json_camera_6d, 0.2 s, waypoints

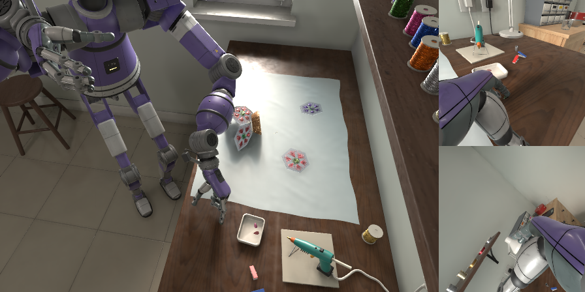R -213 -160 496, 99 11 3, -7 76 -65, 96, tips 15 -12 123, 21 106 124, 4 106 125, -13 107 122. L -36 205 897, -34 87 35, -82 -46 34, 62, tips 15 5 124, 15 -100 124, 6 -44 74, -10 -40 66. Camera 1590, -1 -63 -78
{"right": {"position": [-0.213, -0.160, 0.496], "rotation": [0.094, -0.641, -0.762, -0.067, 0.759, -0.647], "gripper": 0.096, "thumb": [0.015, -0.012, 0.123], "index": [0.021, 0.106, 0.124], "middle": [0.004, 0.106, 0.125], "ring": [-0.013, 0.107, 0.122]}, "left": {"position": [-0.036, 0.205, 0.897], "rotation": [-0.457, 0.171, -0.873, -0.821, -0.458, 0.341], "gripper": 0.062, "thumb": [0.015, 0.005, 0.124], "index": [0.015, -0.100, 0.124], "middle": [0.006, -0.044, 0.074], "ring": [-0.010, -0.040, 0.066]}}

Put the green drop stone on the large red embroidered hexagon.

{"right": {"position": [-0.213, -0.160, 0.496], "rotation": [0.092, -0.641, -0.762, -0.068, 0.760, -0.647], "gripper": 0.096, "thumb": [0.015, -0.012, 0.123], "index": [0.021, 0.106, 0.124], "middle": [0.004, 0.106, 0.125], "ring": [-0.013, 0.107, 0.122]}, "left": {"position": [-0.061, 0.197, 0.905], "rotation": [-0.453, 0.176, -0.874, -0.824, -0.459, 0.334], "gripper": 0.061, "thumb": [0.016, 0.005, 0.124], "index": [0.015, -0.097, 0.125], "middle": [0.006, -0.044, 0.075], "ring": [-0.010, -0.040, 0.066]}}
